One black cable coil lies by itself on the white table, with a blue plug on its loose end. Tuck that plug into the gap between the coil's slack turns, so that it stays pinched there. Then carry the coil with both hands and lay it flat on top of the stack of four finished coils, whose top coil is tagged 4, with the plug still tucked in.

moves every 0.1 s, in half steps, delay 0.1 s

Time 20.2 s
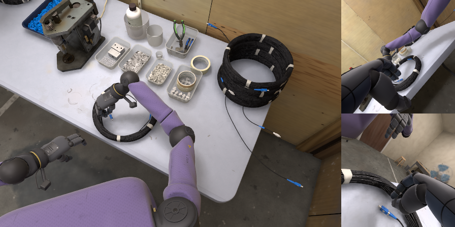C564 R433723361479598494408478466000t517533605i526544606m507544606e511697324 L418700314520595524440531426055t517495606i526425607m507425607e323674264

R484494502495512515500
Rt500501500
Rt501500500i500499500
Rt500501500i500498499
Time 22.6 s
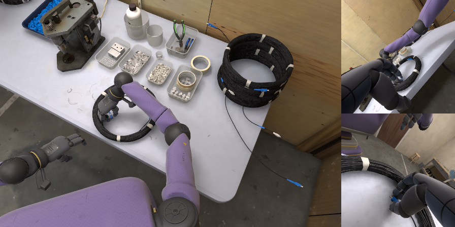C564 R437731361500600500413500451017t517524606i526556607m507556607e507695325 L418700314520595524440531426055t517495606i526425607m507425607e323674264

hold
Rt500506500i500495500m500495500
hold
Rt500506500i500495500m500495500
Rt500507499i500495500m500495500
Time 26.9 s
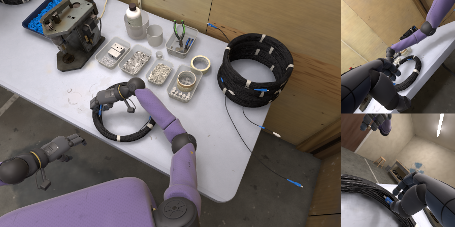C564 R428722366458591496410458491016t517525605i526556606m507556606e514705319 L418700314520595524440531426055t517495606i526425607m507425607e323674264

R504504500
R501502497500502500500
hold
R502498499500500500500
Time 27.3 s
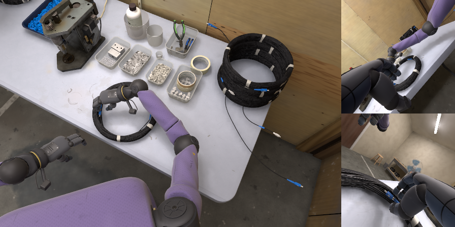C564 R430724367458591498409458495020t517523605i526558606m507558606e516706318 L418700314520595524440531426055t517495606i526425607m507425607e323674264

hold
hold
hold
R503498497
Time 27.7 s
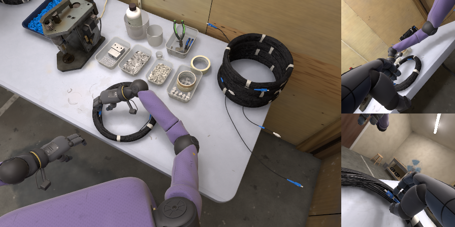C564 R430724367458591498409458495020t517522605i526558606m507558606e516706318 L418700314520595524440531426055t517495606i526425607m507425607e323674264

R507502497500498500500
R507506497
R503508497
R499506496500498500500
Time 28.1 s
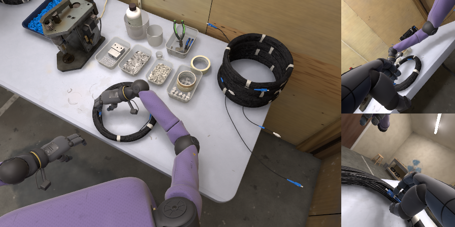C564 R431725367458591498409458495020t517522605i526558606m507558606e516706318 L418700314520595524440531426055t517495606i526425607m507425607e323674264

R498506494500496500500
R499508492500494500500
R499508492500492500500
Ri500499500m500499500
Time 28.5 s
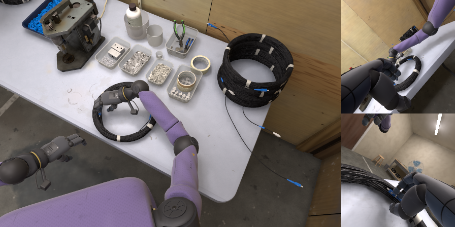C564 R430726367457590496410457492021t517522605i526559606m507559606e515706317 L418700314520595524440531426055t517495606i526425607m507425607e323674264

hold
Ri500498501
Rm500498501
R501506493
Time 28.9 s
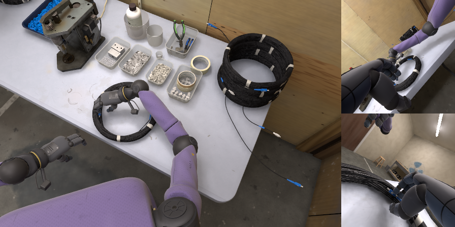C564 R430726367457590496410457491021t517522605i526559606m507559606e515706318 L418700314520595524440531426055t517495606i526425607m507425607e323674264

R501508491501496497500i500497500
R500510489501492497500m500498500
R500508489499490498500m500497499
R503508490499492498500
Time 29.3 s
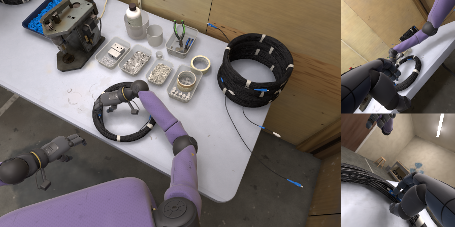C564 R430726366457590495411457488021t517522605i526559607m507559607e514706318 L418700314520595524440531426055t517495606i526425607m507425607e323674264

R503508497501500497500i500497499
R501504502501508497500
R501502504
R503498501500502500500
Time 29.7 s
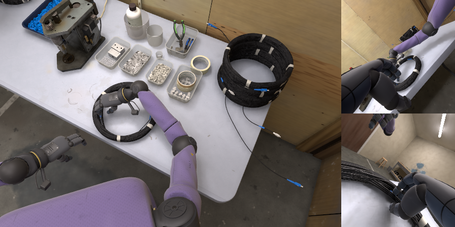C564 R430728365458591495410458488020t517522605i526558607m507558607e514707317 L418700314520595524440531426055t517495606i526425607m507425607e323674264

R502498499
hold
R502494499t500494500i500505499m500506499 L502498499
R506480498499502498500t500482500i500520499m500516499 L504502505
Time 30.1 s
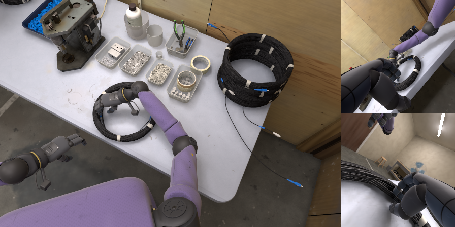C564 R430728366458591495410458489019t517522605i526557607m507557607e514707317 L418700314520595524440531426055t517495606i526425607m507425607e323674264

R510460498499504498500i500522499m500518500 L508506510
R516448496500506496500t500488500i500516499m500518499 L513512516
R525450492500510494500i500505500m500506500 L515516522
R537462485496518491500m500500501 L518518527
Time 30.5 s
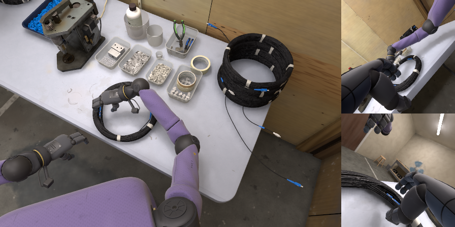C564 R432722366460591496409459492055t517506605i526577606m507577606e517705318 L420701317520595524440531426055t517495606i526425607m507425607e325676266

R549474478497524486500i500498501m500498501 L519520531500498500500
R557482470496528484500 L522522532
R561484469495530483500i500499500m500499500 L522522532
R563488468495530483500 L520522533
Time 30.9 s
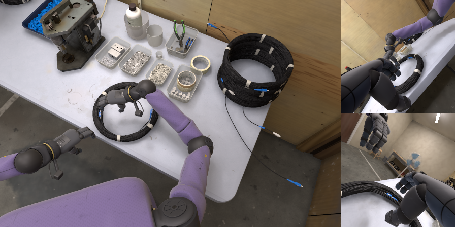C564 R442716362468595500406468508057t517504605i526577607m507577607e530703316 L424706324519595524440531426055t517495606i526425607m507425607e330679271

R563494470495530483500 L519522531
R562500471495530483500 L519520531
R560502472495530483500 L520520533
R560506473495530483500 L519522531500498500500
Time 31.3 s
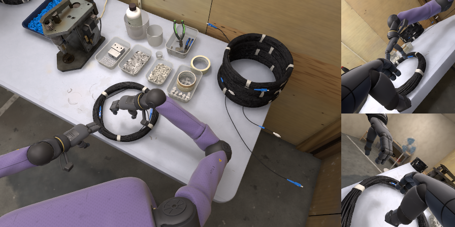C564 R456715355481598503407481530056t517504605i526576606m507576606e544699310 L428711331520595524440531426055t517495606i526425607m507425607e336682275

R560512473493528483500e549476476 L518520529
R559512474495528483500 L517516526
R553510476496526484500 L513512521
R540508482497520488500 L508508514
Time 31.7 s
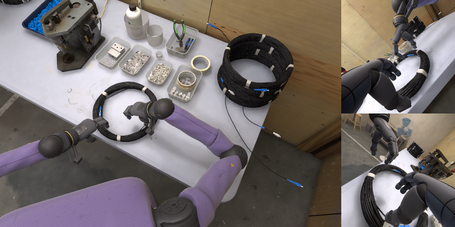C564 R470717350494600502414494551056t517504605i526576606m507576606e556694305 L433716338519595523441530425055t517495606i526425607m507425607e341684278

R527504487497512493500 L506506509
R512500493499506496500 L503502503
hold
hold
